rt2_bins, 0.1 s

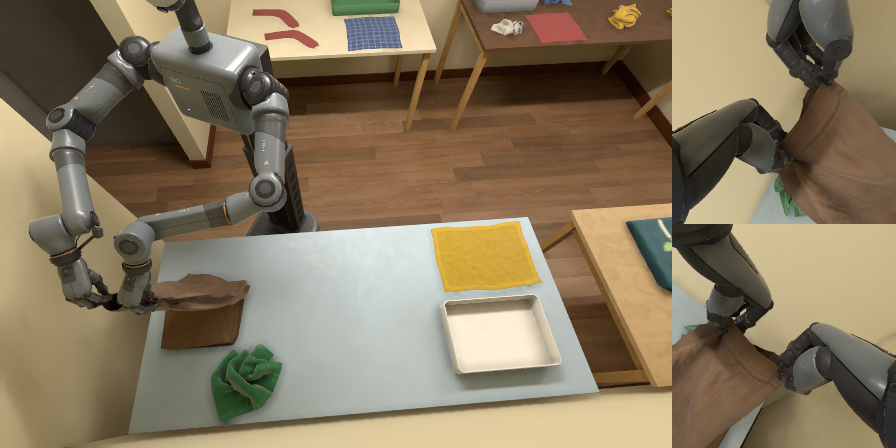R 737 -12 433, 4 13 -99, 82 56 10, 0, tips 16 46 120, 24 54 124, 6 54 124, -13 50 121. L 705 99 413, 3 12 -99, -100 1 -3, 1, tips 15 -35 124, 24 -51 125, 6 -54 127, -13 -48 121. Base. Camera 720 690 1329, -43 -18 -88, -37 93 0

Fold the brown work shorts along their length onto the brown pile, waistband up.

0 129 128 128 128 128 128 255 128 128 128 128 128 128 128 128 128 128 128 128 130 128 128 128 128 128 255 128 128 128 128 128 128 128 128 128 128 128 128 128 128 128
